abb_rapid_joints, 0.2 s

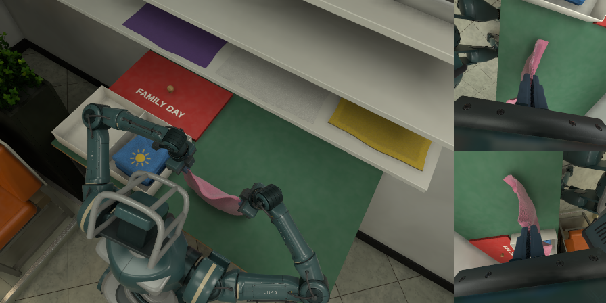R joints 119 64 -78 121 -52 92 -23, 324 -181 308, 8 38 -92, -100 1 -8, 4. L joints 127 31 -85 112 125 -94 -5, 325 60 307, 7 -8 -99, 100 0 7, 3. Torso joints 313. Base. Camera -97 -305 1420, 44 22 -87, 52 -85 5
T_ROB_R: MoveAbsJ [118.9,63.6,-77.8,120.8,-52.1,92.2,-23.4], vmax, fine, tool0;
T_ROB_R: g_MoveTo 3.8;
T_ROB_L: MoveAbsJ [126.8,30.6,-85.3,111.5,124.7,-93.8,-5.1], vmax, fine, tool0;
T_ROB_L: g_MoveTo 2.8;
Set_torso [312.8];
Set_base [0.0,0.0,0.0];

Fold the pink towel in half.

T_ROB_R: g_MoveTo 0.0;
T_ROB_L: MoveAbsJ [126.7,30.6,-85.3,111.4,124.8,-93.8,-5.1], vmax, fine, tool0;
T_ROB_L: g_MoveTo 0.0;
Set_base [0.1,0.1,0.0];
